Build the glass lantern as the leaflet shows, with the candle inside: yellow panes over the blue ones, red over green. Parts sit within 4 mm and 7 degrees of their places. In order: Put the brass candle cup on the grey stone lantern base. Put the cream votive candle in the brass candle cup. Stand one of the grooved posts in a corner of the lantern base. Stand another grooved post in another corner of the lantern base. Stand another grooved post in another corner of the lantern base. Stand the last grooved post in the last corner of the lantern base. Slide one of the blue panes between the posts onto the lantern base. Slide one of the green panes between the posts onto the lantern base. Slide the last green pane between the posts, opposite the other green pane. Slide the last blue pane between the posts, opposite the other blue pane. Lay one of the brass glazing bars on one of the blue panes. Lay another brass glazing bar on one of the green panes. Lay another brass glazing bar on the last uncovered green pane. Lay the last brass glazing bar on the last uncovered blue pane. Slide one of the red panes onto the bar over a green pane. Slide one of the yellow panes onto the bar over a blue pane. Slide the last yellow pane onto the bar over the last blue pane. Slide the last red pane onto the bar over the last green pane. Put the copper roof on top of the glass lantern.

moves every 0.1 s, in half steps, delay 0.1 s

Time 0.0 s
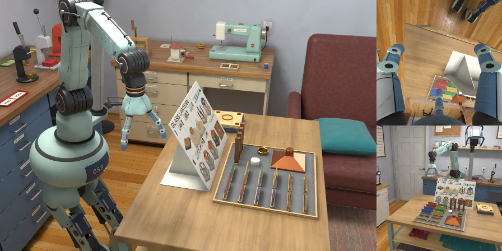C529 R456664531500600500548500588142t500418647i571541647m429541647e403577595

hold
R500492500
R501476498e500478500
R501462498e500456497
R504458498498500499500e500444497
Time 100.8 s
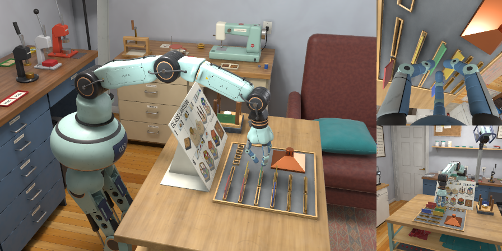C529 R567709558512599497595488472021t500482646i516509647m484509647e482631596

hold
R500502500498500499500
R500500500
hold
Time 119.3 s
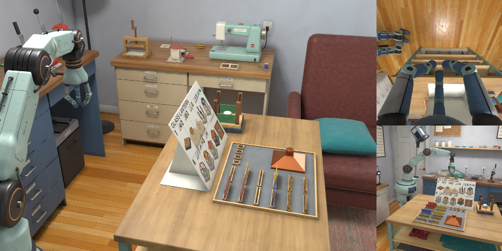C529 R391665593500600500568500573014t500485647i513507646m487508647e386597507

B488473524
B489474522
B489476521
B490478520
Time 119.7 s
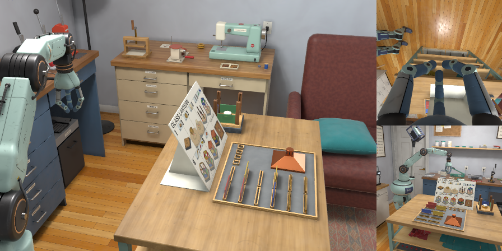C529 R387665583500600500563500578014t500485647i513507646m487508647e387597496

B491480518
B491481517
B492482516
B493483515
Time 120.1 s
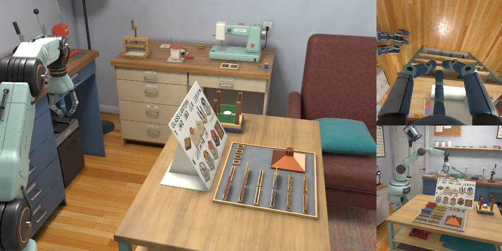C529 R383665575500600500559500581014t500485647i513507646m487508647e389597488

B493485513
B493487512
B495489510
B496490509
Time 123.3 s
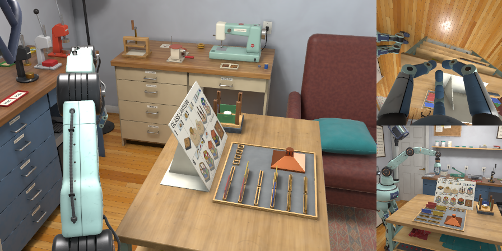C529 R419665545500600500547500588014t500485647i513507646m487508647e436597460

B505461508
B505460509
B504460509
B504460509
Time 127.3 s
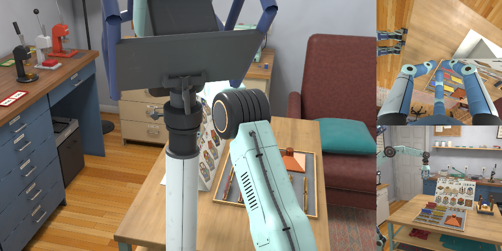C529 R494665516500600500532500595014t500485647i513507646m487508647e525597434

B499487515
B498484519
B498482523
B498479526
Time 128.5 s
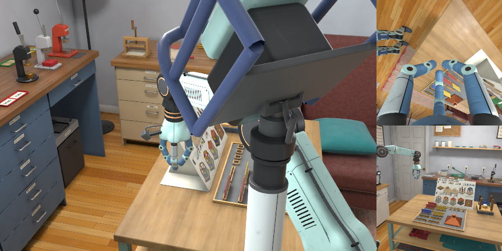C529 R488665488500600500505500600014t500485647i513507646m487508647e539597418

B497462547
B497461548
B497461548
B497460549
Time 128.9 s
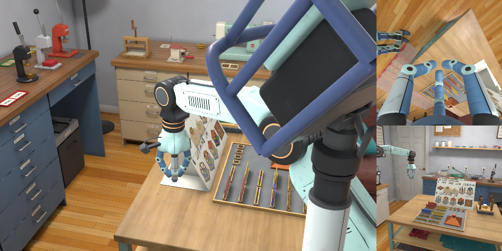C529 R487665473500600500491500600014t500485647i513507646m487508647e548597412

B497459550
B497460549
B497461548
B497462548
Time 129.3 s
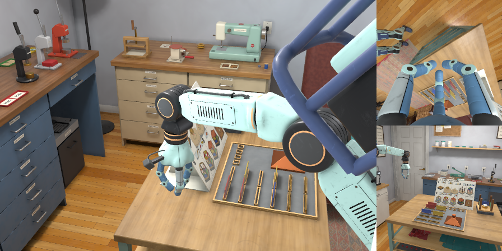C529 R490665458500600500476500597014t500485647i513507646m487508647e559597406

B497463546
B497464545
B498465543
B498466542
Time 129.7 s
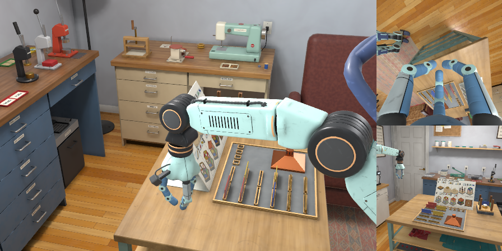C529 R493665445500600500463500593014t500485647i513507646m487508647e569597403

B497467540
B497470537
B497472534
B498475531
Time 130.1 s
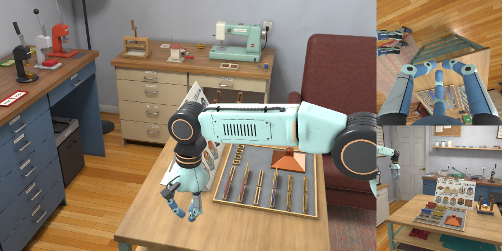C529 R498665434500600500453500588014t500485647i513507646m487508647e578597401

B498477528
B498480525
B498483522
B499486518
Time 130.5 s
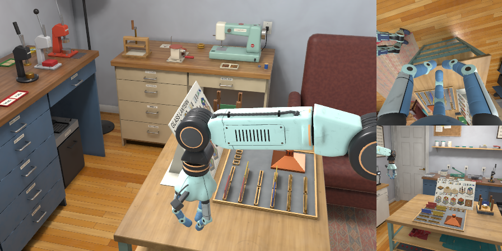C529 R502665427500600500446500584014t500485647i513507646m487508647e584597400

B499489514
B499492510
B499494507
hold
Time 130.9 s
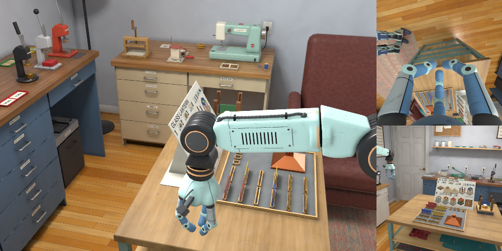C529 R503665424500600500443500582014t500485647i513507646m487508647e586597400

hold
hold
hold
hold
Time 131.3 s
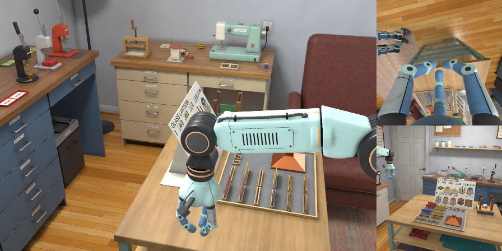C529 R503665424500600500443500582014t500485647i513507646m487508647e586597400

hold
hold
B501498501
B501496501
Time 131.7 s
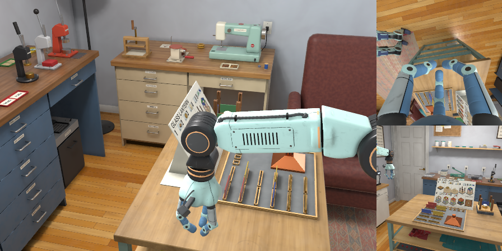C529 R503665424500600500443500582014t500485647i513507646m487508647e587597401

B501495502
B502494502
B502492503
B502490504
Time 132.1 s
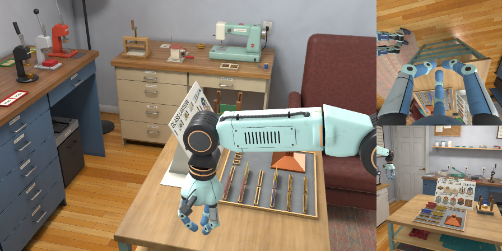C529 R504665425500600500443500582014t500485647i513507646m487508647e588597402

B503488504
B504487505
B504486505
B504485506
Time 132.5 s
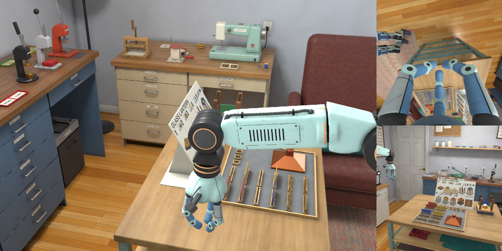C529 R507665428500600500441500581014t500485647i513507646m487508647e591597406

B504483506
B505482507
B505481507
B506479508
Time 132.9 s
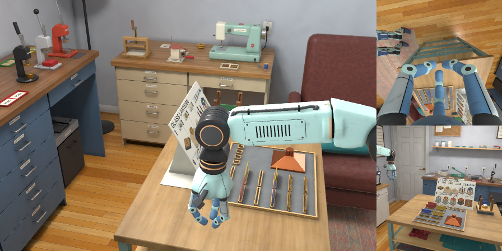C529 R511665432500600500440500580014t500485647i513507646m487508647e595597411

B506477508
B506476509
B507475509
B507474510
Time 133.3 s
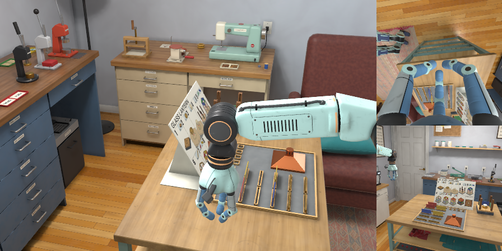C529 R516665436500600500438500578014t500485647i513507646m487508647e601597419

B508473510
B508472511
B508471511
B508469511
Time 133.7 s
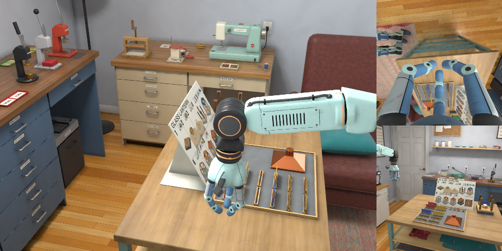C529 R521665442500600500435500576014t500485647i513507646m487508647e607597427

B509468511
B509468512
B509467513
B509466513
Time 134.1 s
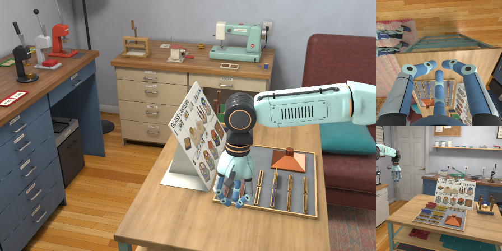C529 R528665450500600500433500574014t500485647i513507646m487508647e613597437

B510464513
B510464513
B510464514
B510464514
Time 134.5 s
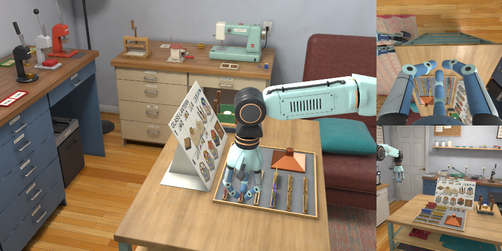C529 R534665458500600500430500571014t500485647i513507646m487508647e620597449

B510462514
B511461514
B511461514
B511461515
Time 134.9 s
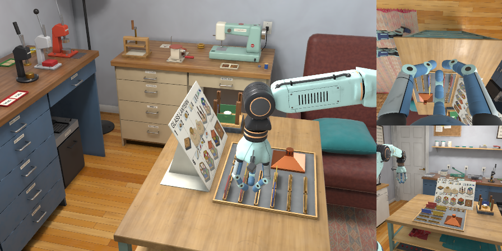C529 R541665467500600500427500568014t500485647i513507646m487508647e627597462

B511460515
B511459515
B511459515
B511459515
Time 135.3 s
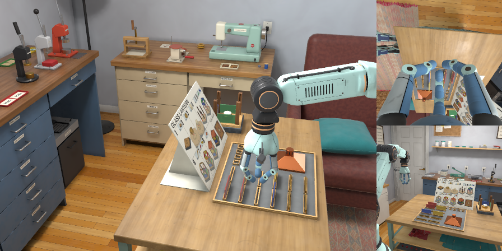C529 R548665477500600500424500564014t500485647i513507646m487508647e634597476

B511460515
B512460515
B512459516
B511459515
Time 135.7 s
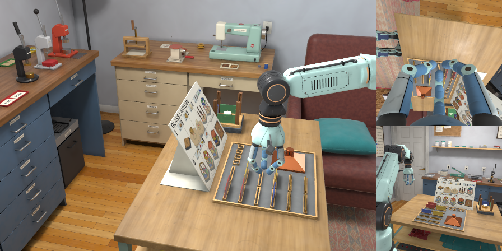C529 R553665487500600500421500561014t500485647i513507646m487508647e640597490

B511458515
B511458515
B511459516
B512460515
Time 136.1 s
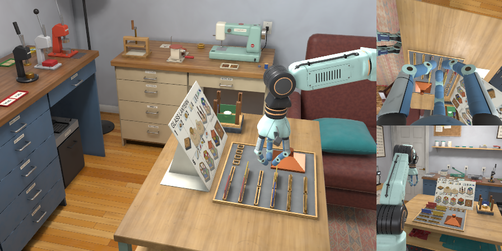C529 R560665498500600500418500557014t500485647i513507646m487508647e646597505

B512460515
B511460515
B511460515
B511460515
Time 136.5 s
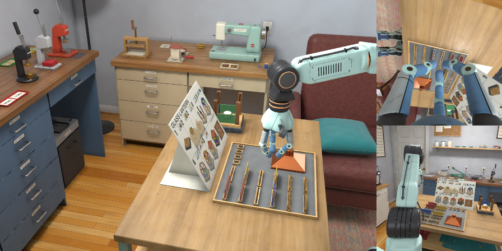C529 R565665508500600500415500553014t500485647i513507646m487508647e650597519

B511461515
B510462514
B510462514
B510463514
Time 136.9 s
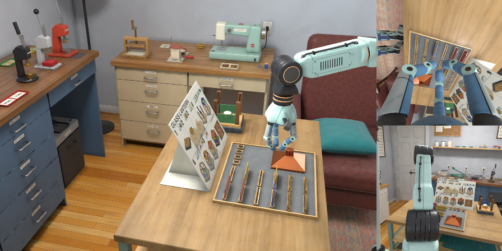C529 R569665519500600500413500550014t500485647i513507646m487508647e654597533

B510463514
B510464513
B510465513
B510466513
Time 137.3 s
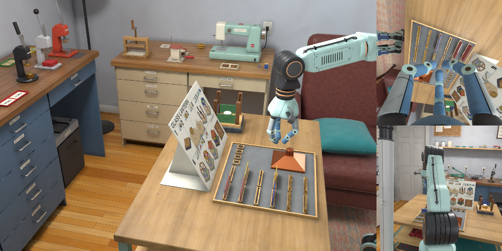C529 R573665528500600500411500546014t500485647i513507646m487508647e657597546

B509466512
B509468512
B508469512
B508469512
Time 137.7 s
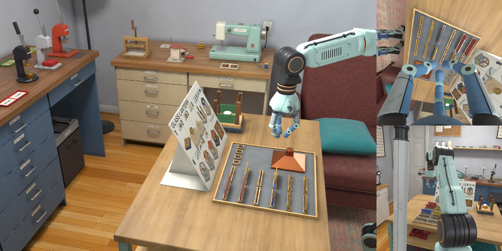C529 R576665537500600500410500543014t500485647i513507646m487508647e660597559

B508471510
B508472510
B507473510
B507474510
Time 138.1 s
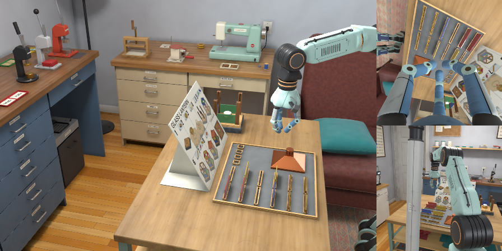C529 R578665545500600500408500540014t500485647i513507646m487508647e661597569

B507475509
B507476509
B506478508
B505480508
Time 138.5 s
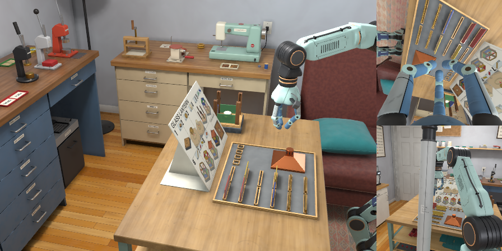C529 R580665552500600500407500537014t500485647i513507646m487508647e662597578

B505480507
B505481507
B505483506
B504485506
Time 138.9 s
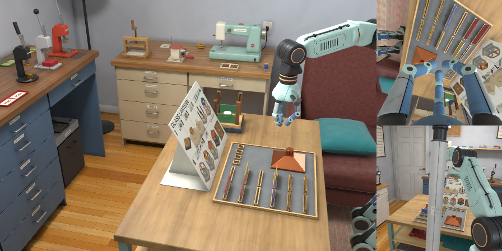C529 R581665558500600500406500535014t500485647i513507646m487508647e663597585

B504486505
B503488505
B503489504
B503490503
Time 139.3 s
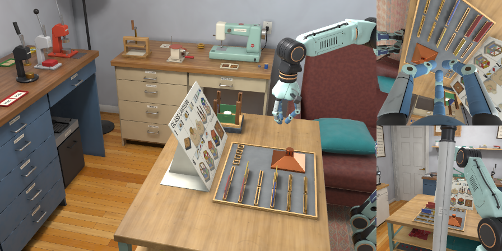C529 R582665561500600500406500534014t500485647i513507646m487508647e664597590

B502492503
B502494503
B501495502
B501496501
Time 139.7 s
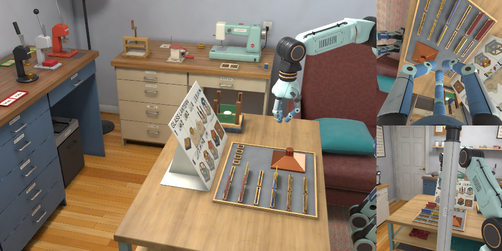C529 R582665563500600500406500533014t500485647i513507646m487508647e664597593

hold
hold
hold
hold
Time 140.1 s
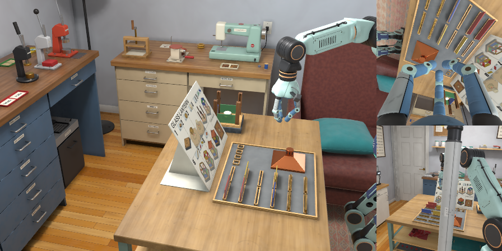C529 R582665563500600500406500533014t500485647i513507646m487508647e664597593

hold
hold
B507501504
B521503511
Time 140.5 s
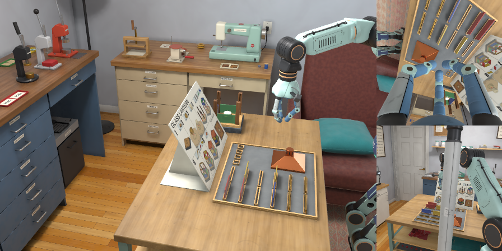C529 R582664563500600500406500533014t500485647i513507646m487508647e663597593

B534505518
B538505519
B531504516
B516502508
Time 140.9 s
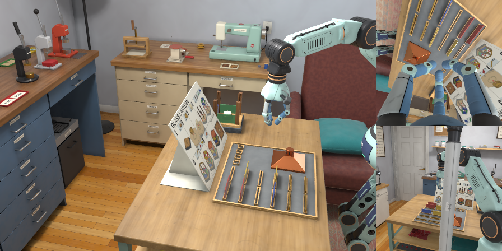C529 R569665557501600500404501528014t500485647i513507646m487508647e650596591

hold
hold
hold
hold
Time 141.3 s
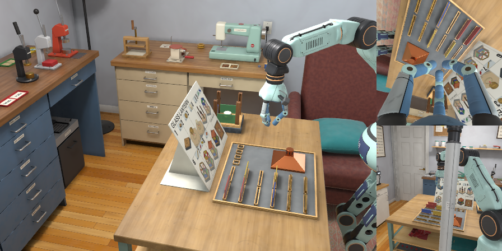C529 R570664557500600500404500528014t500485647i513507646m487508647e649597591

hold
hold
hold
R501508496t500497500i503502500m497502500
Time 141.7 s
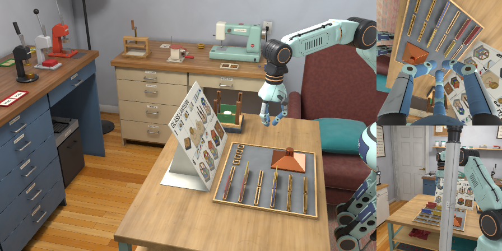C529 R570665557500600500404500528014t500485647i513507646m487508647e649597591

R500520487
R501540473
R503556461
R503576448
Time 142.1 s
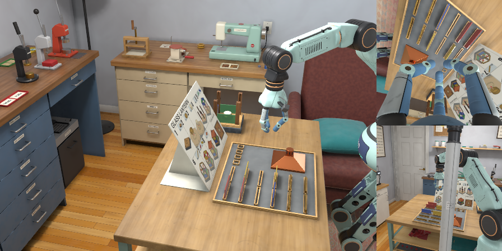C529 R570673551500600500404500528021t500482647i516509646m484509647e648599588

R504590441
R506600435
R506600433
R506594438
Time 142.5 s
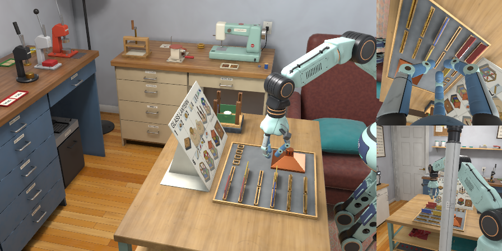C529 R571693538500600500404500528021t500482647i516509646m484509647e644610580

R506586445
R503562458499498502500
R503546471
R501528486
